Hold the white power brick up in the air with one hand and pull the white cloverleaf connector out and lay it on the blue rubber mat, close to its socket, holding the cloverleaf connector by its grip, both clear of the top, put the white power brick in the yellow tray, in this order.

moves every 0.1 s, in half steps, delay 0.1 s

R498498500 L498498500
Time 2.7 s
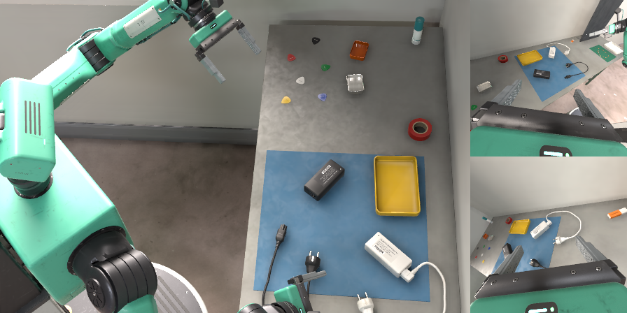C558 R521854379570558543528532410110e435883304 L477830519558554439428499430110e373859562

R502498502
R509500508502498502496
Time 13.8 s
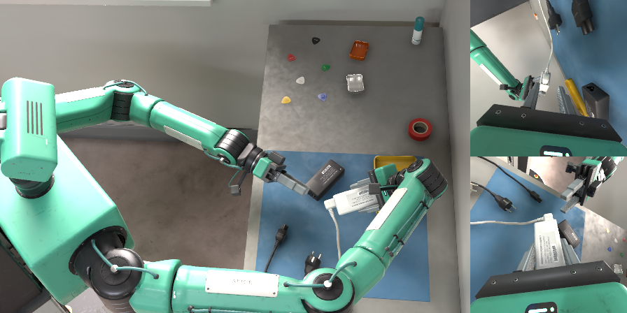C558 R541877451439576524474453584050e516820366 L513879458582514445522583552037e388881538

hold
hold
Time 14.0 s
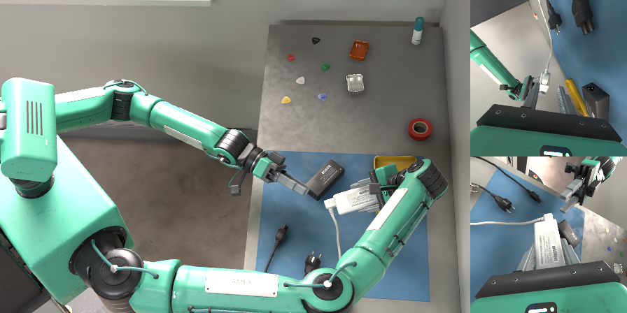C558 R542877450439576524474453584050e516820366 L513879458582514445522583552037e388881538

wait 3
R494496501 L494496499
L492496499
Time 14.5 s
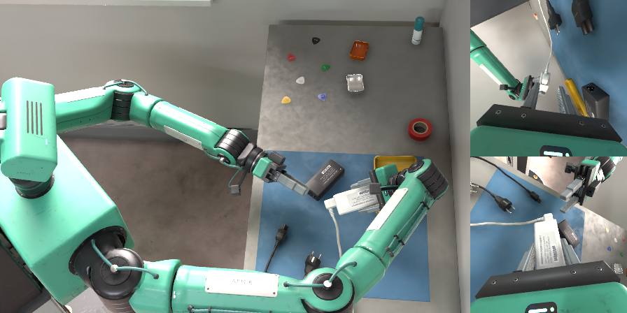C558 R542877450439576524474453584050e516820366 L513879458582514445521583552037e388881538

hold
R498496500
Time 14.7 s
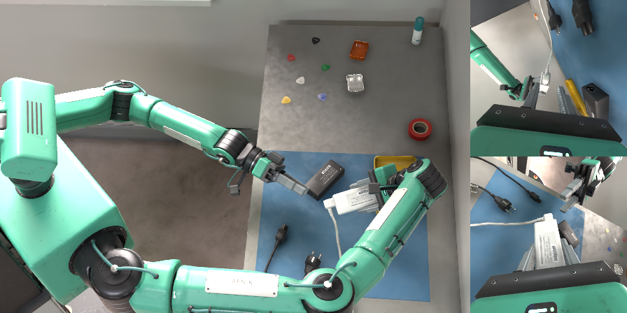C558 R541877451439576524474453584050e516820366 L512879458582514445521583552037e388881538

hold
L498496500
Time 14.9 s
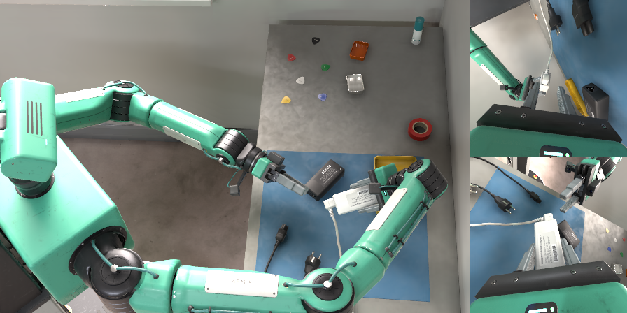C558 R541877451439576524474453584050e516820366 L512879458582514445521583552037e388881538

L500496498
L505496495
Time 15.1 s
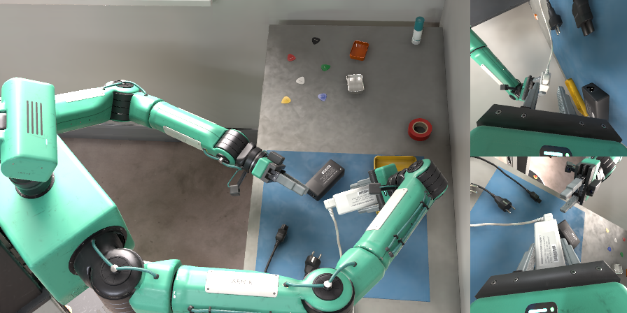C558 R541877451439576524474453584050e516820366 L512879458582514445521583552037e388881538

L514496488500500498500
L523496482
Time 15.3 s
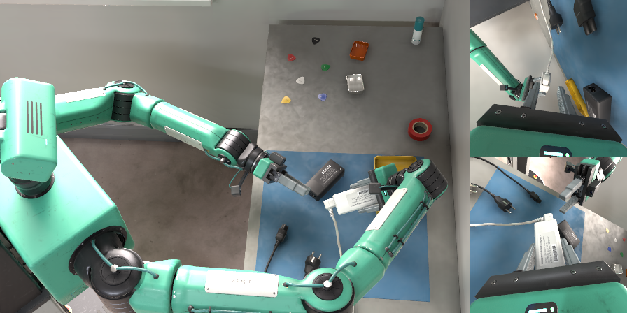C558 R541877451439576524474453584050e516820366 L514879458582514445522583552037e389881537

L533498475
L537498474
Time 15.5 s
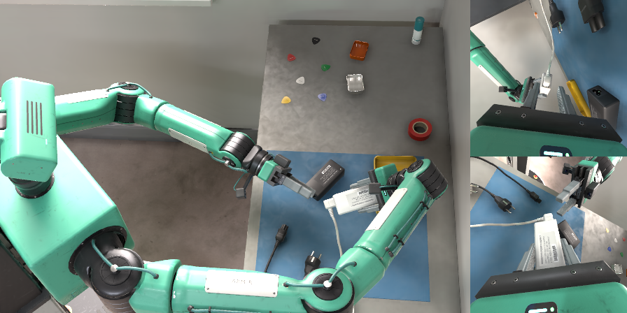C558 R541877451439576524474453584050e516820366 L517879455582513444522582552037e391880535

L535498473
L530500479
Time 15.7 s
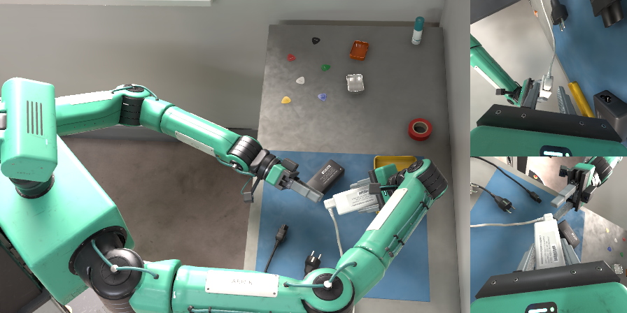C558 R541877451439576524474453584050e516820366 L522879452582513444522582552037e396879532

L523500484
L516498487
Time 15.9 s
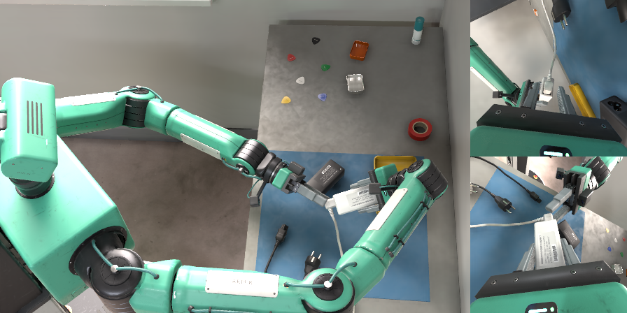C558 R541877451439576524474453584050e516820366 L525879450582513444522582552037e399878530

L508498489
L503500494
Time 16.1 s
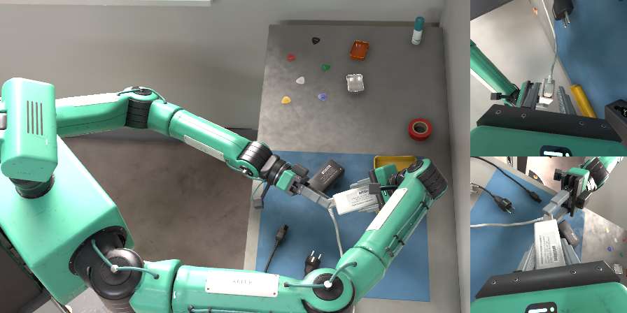C558 R541877451439576524474453584050e516820366 L527879448582513444522582552037e402877528

hold
hold
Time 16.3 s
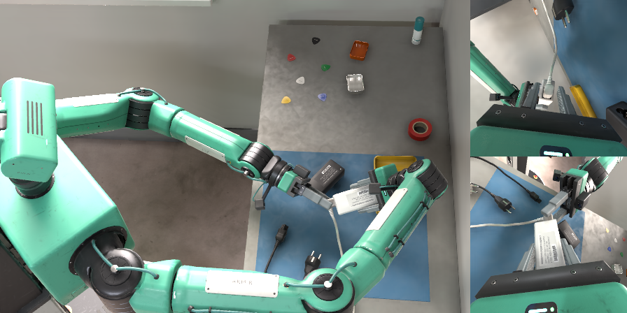C558 R541877451439576524474453584050e516820366 L528880448582513445522582552037e402877527

L496496499500500500463
hold
